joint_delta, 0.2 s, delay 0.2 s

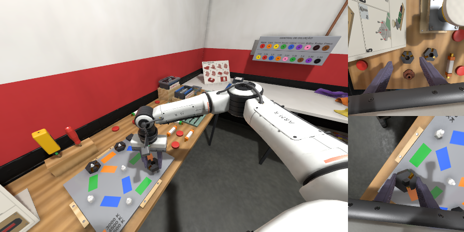R joints 93 25 -104 93 -88 77 -83, 467 -89 69, 0 0 -100, 48 88 0, 51. L joints 132 104 -113 71 -104 104 -84, 251 719 148, 1 -1 -100, -78 -62 0, 74. Torso joints 397. Base. Head -26 34. Camera 150 -38 544, 74 -36 -56, -43 -90 0

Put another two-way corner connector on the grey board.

R499500499500499499500490 L506522371454525370623500 T501 B500500500
